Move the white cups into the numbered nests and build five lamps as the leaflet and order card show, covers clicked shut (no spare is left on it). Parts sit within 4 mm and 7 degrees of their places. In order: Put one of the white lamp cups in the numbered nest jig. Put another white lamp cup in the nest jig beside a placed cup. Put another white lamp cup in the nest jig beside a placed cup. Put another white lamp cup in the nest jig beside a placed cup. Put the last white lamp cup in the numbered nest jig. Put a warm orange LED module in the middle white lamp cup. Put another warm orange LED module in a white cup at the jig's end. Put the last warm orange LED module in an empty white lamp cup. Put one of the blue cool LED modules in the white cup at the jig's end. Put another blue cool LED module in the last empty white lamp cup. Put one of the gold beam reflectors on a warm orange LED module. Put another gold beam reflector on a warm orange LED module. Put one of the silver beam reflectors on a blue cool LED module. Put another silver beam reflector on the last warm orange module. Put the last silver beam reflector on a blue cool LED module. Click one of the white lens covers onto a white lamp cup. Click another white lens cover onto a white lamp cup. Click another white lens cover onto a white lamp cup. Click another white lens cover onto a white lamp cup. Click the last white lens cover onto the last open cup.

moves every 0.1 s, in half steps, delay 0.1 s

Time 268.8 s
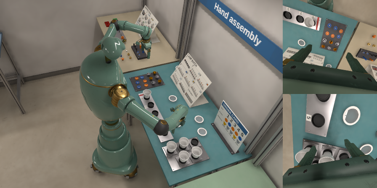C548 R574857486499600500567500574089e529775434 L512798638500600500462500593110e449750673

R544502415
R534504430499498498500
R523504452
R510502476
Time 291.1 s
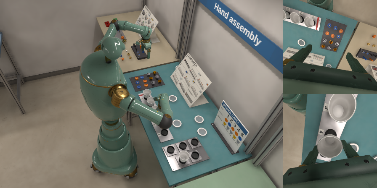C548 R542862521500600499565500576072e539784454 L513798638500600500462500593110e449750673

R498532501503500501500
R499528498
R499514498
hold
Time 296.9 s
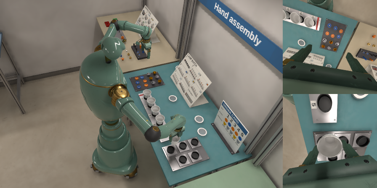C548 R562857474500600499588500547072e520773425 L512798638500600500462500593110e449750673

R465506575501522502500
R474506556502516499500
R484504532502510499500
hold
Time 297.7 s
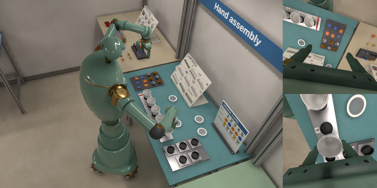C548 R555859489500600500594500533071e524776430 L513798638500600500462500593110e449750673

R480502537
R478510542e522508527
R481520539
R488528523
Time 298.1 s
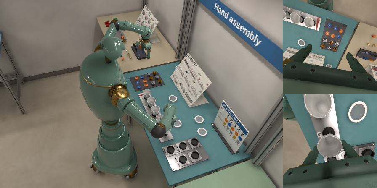C548 R552860496500600500594500533071e528778435 L512798638500600500462500593110e449750673

R494532506
R499530498
R499526498
R498514501
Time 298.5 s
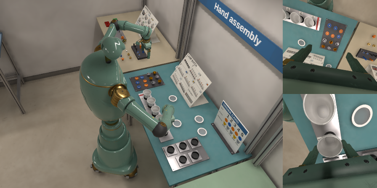C548 R551867498500600500594500533071e529781437 L513798638500600500462500593110e449750673

R498504501
hold
hold
R500500500500500500514 L501520497500496500500
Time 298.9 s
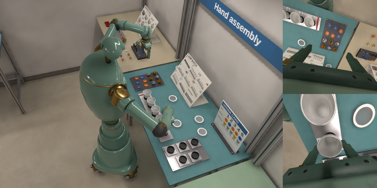C548 R550868498500600500594500533071e529782437 L513798638500600500462500593110e449750673

R500496500500500500513 L502544496500492500460
R500478500 L504570495500486500460
R500458496500498500500 L506588494500480500460
R499446478500488500500 L505598493499480498477
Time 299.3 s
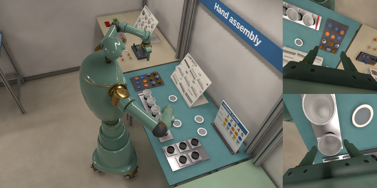C548 R550864498500600500594500533084e528780435 L514813637499600500453500588055e451756673

R496442456500476500500 L505600493499480498500
R492448442498470501500 L505600493500480500500
R491460436498468501500 L505602493500480500500
R493474447501474502500 L506602494499480498500
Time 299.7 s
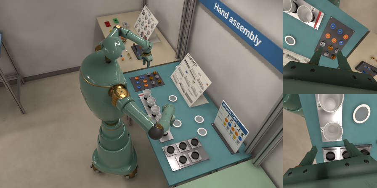C548 R549853487500600500585500552084e520772426 L515835635499600500440499580047e454765673

R494484462501482502500 L506604494499480498500
R497492479498490501500 L506604494501480497500
L508602493501480497500
L506602494499480498500
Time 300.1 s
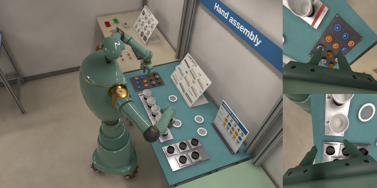C548 R548851481500600500580500560084e516771422 L516858634499600500429500571047e459777670

L504594495499480498500
L502574496501484497500
L502550496501490497500
L502524499
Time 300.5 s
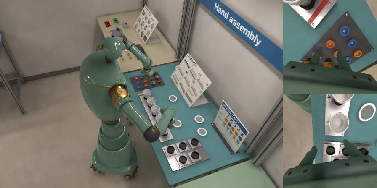C548 R548851481500600500580501559084e516771422 L517874633500600500422500562047e462785667

L502506499500498500500
hold
hold
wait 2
L497512499
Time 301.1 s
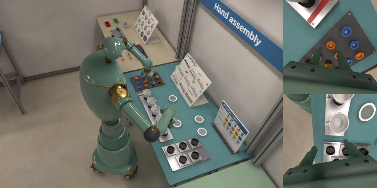C548 R548851481499600500580501559084e516771422 L517875633500600500421500561047e462786666

L495526498
L495534498
L495536498
L496532498
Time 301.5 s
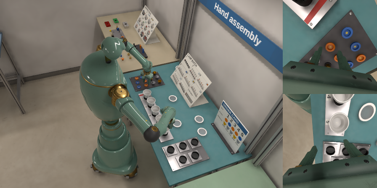C548 R548851481499600500580501559084e516771422 L516881632500600500421500561047e463789665

L499524498
L500512500
hold
hold
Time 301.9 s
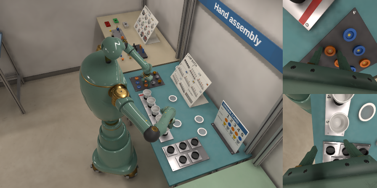C548 R548851481500600500580501559084e516771422 L516885632500600500421500561047e463791664

hold
hold
L500500500500500500482
hold
hold
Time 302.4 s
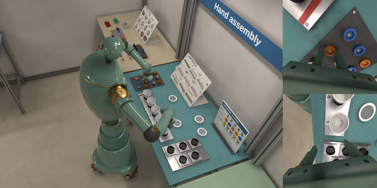C548 R548851481499600500580501559084e516771422 L516885632500600500421500561033e463791664

hold
L499488498500502500495
L498468497
L502444487500508500500
L506422469500518500500e510458510
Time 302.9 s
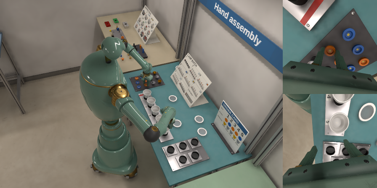C548 R548851481499600500580501559084e516771422 L516881632500600500422500563033e462788665

L510416448500526500500
L514426428501526502500
L518438414501526502500
L518452407500528500500
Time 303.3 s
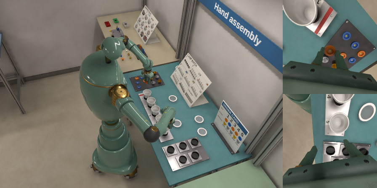C548 R548851481500600500580501559084e516771422 L519864619500600500435500576033e470781663

L520462401498528501500
L520468397498526501500
L521474396500526500500
L521482396500526500500
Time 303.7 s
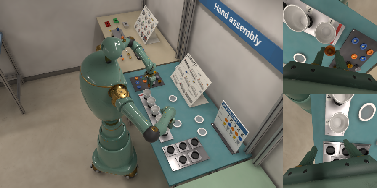C548 R548851481500600500580501559084e516771422 L523856597500600500452500588033e485779652

L521486396500526500500
L522490393499528498500
L521494396499526498500
L521498396499526498500
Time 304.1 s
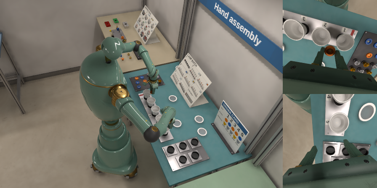C548 R548851481500600500580501559084e516771422 L528854574500600500470500596033e497779634

L521506396500526500500
L520518397500526500500
L518524414499522498500
L514524439499518498500
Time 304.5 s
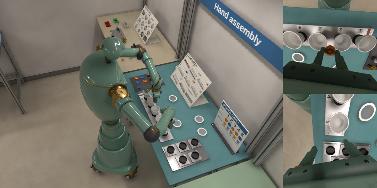C548 R548851481499600500580501559084e516771422 L532856552499600501489499599033e504783614

L506518467497512499500
L503508489
L500502500499500498500
L498500501
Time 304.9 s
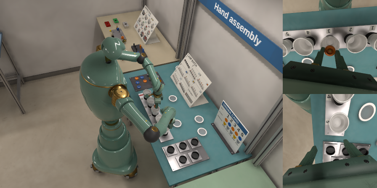C548 R548851481500600500580501559084e516771422 L534859545500600500497500600033e504786609

hold
hold
L497518499
L494536497
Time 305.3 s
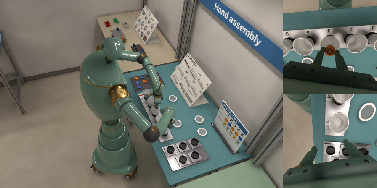C548 R548851481499600500580501559084e516771422 L534859545500600500496500600033e504787609

L494542497
L497538499
L500534500
L498530501
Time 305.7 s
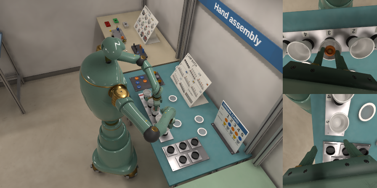C548 R548851481499600500580501559084e516771422 L533868545500600500496500600033e502792607

L498518501
hold
hold
hold
hold
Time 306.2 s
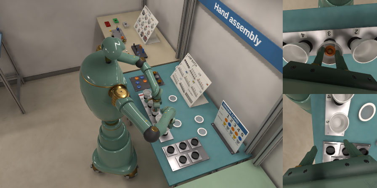C548 R548851481499600500580501559084e516771422 L533871545500600500496500600033e502794607

hold
L500498500
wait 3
L498498501500500500514
hold
L500500500500500500496
L500500500
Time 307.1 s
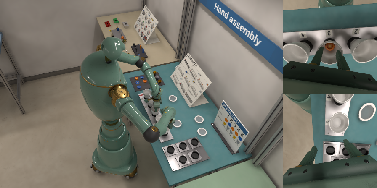C548 R548851481499600500580501559084e516771422 L533871545500600500496500600037e502793607

hold
hold
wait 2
L498478501500500500496
L497458506
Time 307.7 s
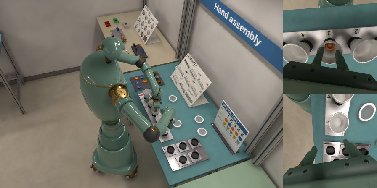C548 R548851481499600500580501559084e516771422 L533870545500600500496500600032e502792607

L490454531500494500500
L479458560500486500500
L468468582500482500500
L464480594500480500515
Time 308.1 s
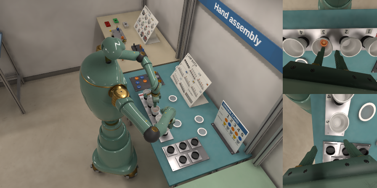C548 R548851481499600500580501559084e516771422 L529861556501600500488500599032e501786621

L463488597499480503500
L466490598501478502500
L464494599501478502500
L463494597501480502500
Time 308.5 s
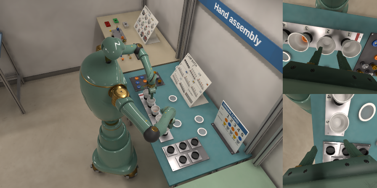C548 R548851481499600500580501559084e516771422 L521859578501600500472501596047e493782641

L463496597501480502500
L462498600501480502500
L464500599501480502500
L464500599500478500500
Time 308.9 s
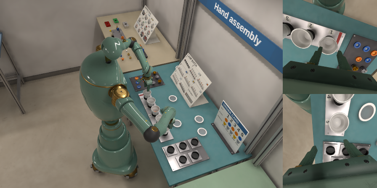C548 R548851481499600500580501559084e516771422 L514858599500600500458500591047e478779658

L464502599500478500500
L463506597501480502500
L463510597501480502500
L463512597501480502500
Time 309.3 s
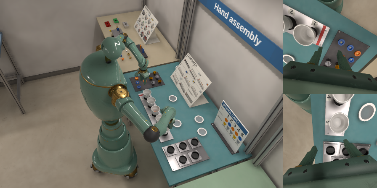C548 R548851481499600500580501559084e516771422 L506859620500600500444501583047e460777670

L463516597500480500500
L465520593500480500500
L467528592503480501500
L468536589503480501500
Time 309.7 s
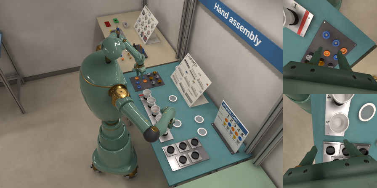C548 R548851481500600500580501559084e516771422 L498864641500600500432500574047e443776675

L471550579500478500500
L476564564500478500500
L484558541500484500500
L492544523502490499500
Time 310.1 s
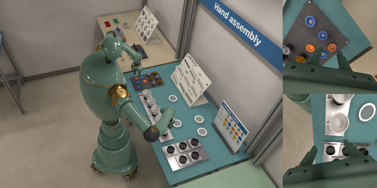C548 R548851481500600500580501559084e516771422 L493876655500600499422500563047e437779675

L496522509
hold
hold
hold
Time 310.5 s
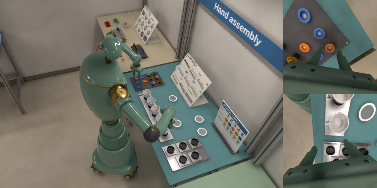C548 R548851481500600500580501559084e516771422 L493879656500600500421500561047e437780675

L502512499
L502526499
L502530499
L500526500
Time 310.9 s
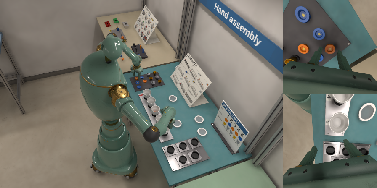C548 R548851481499600500580501559084e516771422 L493883656500600500421500562047e439783674

L500514500
L500504500
hold
hold
L499500498500500500482
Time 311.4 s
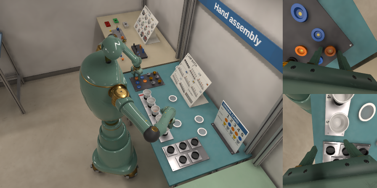C548 R548851481500600500580501559084e516771422 L493885656500600500421500562047e440784674

hold
hold
hold
L500496500500500500494
L501480497
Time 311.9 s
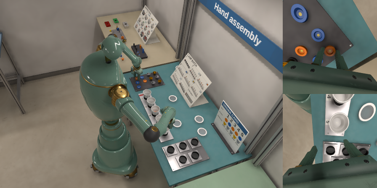C548 R548851481499600500580501559084e516771422 L493886656500600500421500562034e440784674

L505462488500504500500
L512448464498514501500
L521442440498524501500
L530444423500528500500
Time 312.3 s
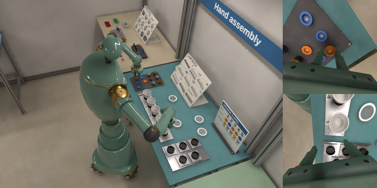C548 R548851481500600500580501559084e516771422 L495877650500600500426500567034e440780674

L531452413500528500500e551492492
L533460408500528500500
L534464410500528500500
L533468408500528500500
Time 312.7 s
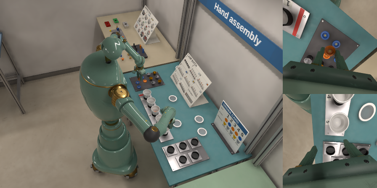C548 R548851481499600500580501559084e516771422 L502867631500600500442500581034e453779672

L535470407500528500500
L534474405498528501500
L534478405498528501500
L535488407500526500500
